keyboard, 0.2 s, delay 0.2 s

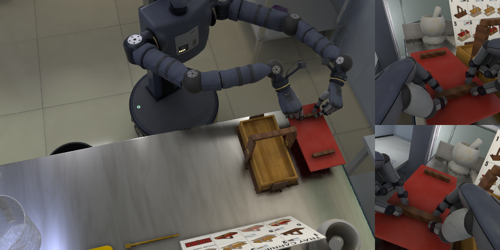R 465 1459 854, 41 90 -15, 22 -25 -94, 1, tips 16 36 124, 16 60 126, 7 44 65, -10 41 57, -21 40 52. L 536 1460 869, -57 75 -33, -22 25 94, 1, tips 15 -35 124, 16 -58 126, 7 -44 64, -10 -41 57, -21 -40 52. Base. Camera 2396, 1 87 49, 100 -1 0

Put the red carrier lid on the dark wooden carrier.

R> a13 r5 w45 e1 x1 thumb 0 -4 3 index -2 5 3 ring -1 1 -1 little 0 1 -1 L> a13 r6 w43 e1 x1
